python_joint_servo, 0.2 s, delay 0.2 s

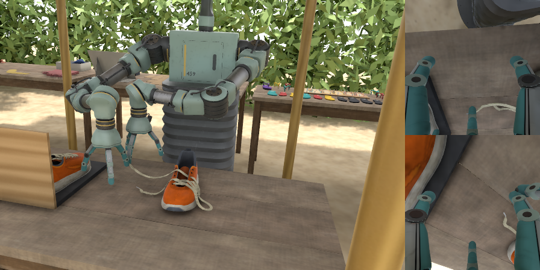R joints 50 41 -53 101 107 -128 2, 487 -256 59, 0 -1 -100, -1 100 -1, 142, tips 0 -82 146, 71 40 147, -71 41 147. L joints 66 -17 -91 86 104 -116 73, 320 -200 57, 1 0 -100, -36 93 0, 142, tips 0 83 146, 71 -41 146, -71 -41 146. Torso joints 391. Base. Camera 1448 172 535, -94 -11 -32, -13 99 5
right.servo_j([0.870, 0.708, -0.926, 1.758, 1.870, -2.236, 0.042])
right.gripper.move(0.142)
right.move_thumb(0.000, -0.082, 0.146)
right.move_index(0.071, 0.040, 0.147)
right.move_middle(-0.071, 0.041, 0.147)
left.servo_j([1.146, -0.301, -1.594, 1.507, 1.819, -2.018, 1.267])
left.gripper.move(0.142)
left.move_thumb(0.000, 0.083, 0.146)
left.move_index(0.071, -0.041, 0.146)
left.move_middle(-0.071, -0.041, 0.146)
torso.move(0.391)
base.move(0.000, 0.000, 0.000)

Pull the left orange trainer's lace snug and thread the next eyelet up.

right.servo_j([0.822, 0.658, -0.880, 1.638, 1.767, -2.183, -0.102])
right.move_thumb(0.000, -0.083, 0.146)
right.move_index(0.091, 0.049, 0.135)
left.servo_j([1.084, -0.282, -1.639, 1.544, 1.741, -1.995, 1.285])
left.move_middle(-0.088, -0.053, 0.135)
